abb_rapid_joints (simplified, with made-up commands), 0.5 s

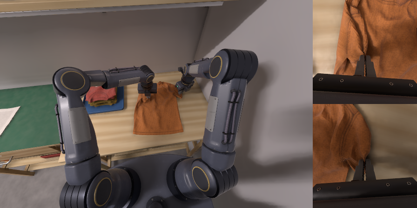R joints -10 43 -22 86 0 42 -27, 568 -243 825, 16 6 -98, 35 -94 0, 4. L joints -7 58 33 80 -58 62 53, 546 -16 842, 17 -2 -99, -11 -99 0, 2. Torso joints 447. Base. Head -7 54. Camera 46 -9 1451, 58 -7 -81, -12 -99 0
T_ROB_R: MoveAbsJ [-10.1,43.2,-22.2,86.1,-0.4,41.8,-27.1], v10, fine, tool0;
T_ROB_R: g_MoveTo 4.3;
T_ROB_L: MoveAbsJ [-6.9,58.0,32.8,80.1,-58.0,62.2,53.4], v10, fine, tool0;
T_ROB_L: g_MoveTo 2.5;
Set_torso [447.2];
Set_base [0.0,0.0,0.0];
Set_head [-6.8,54.4];

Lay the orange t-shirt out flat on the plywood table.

T_ROB_R: MoveAbsJ [-10.1,42.2,-22.3,83.3,-0.6,45.4,-27.3], v50, fine, tool0;
T_ROB_R: g_MoveTo 5.7;
T_ROB_L: MoveAbsJ [-6.2,56.2,34.8,76.4,-55.7,65.9,45.4], v80, fine, tool0;
T_ROB_L: g_MoveTo 0.0;
Set_base [0.1,0.0,0.0];
